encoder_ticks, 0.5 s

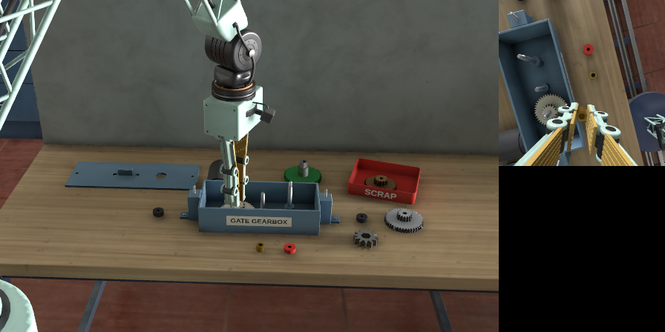R joints 45 31 122 -1 28 -111, 472 -443 121, -1 0 -100, -92 39 0, 16. Torso joints 150. Base. Camera -731 -521 884, 87 3 -50, 4 -100 1
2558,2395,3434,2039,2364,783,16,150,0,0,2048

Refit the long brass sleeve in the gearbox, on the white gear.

2509,2429,3353,2048,2410,822,12,150,0,0,2048
